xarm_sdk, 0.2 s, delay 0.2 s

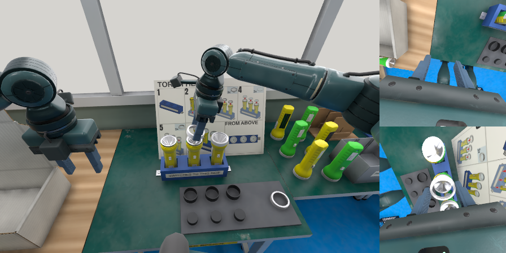R 511 -53 204, 0 21 -98, 100 -4 0, 54. L 379 216 221, 0 0 -100, -1 -100 0, 52. Base. Head -4 40. Camera 114 -6 551, 76 -5 -64, -7 -100 0
right.set_servo_cartesian([510.6, -53.1, 204.5, -179.8, -12.0, 87.9])
right.set_gripper_position(420)
left.set_servo_cartesian([379.2, 216.4, 220.8, 179.8, 0.1, -0.4])
left.set_gripper_position(401)
base.move(0.0, 0.0, 0.0)
head.move(-4.0, 40.0)

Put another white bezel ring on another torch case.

right.set_servo_cartesian([509.8, -51.0, 185.3, -179.8, -11.9, 87.9])
right.set_gripper_position(377)
head.move(-3.9, 40.1)
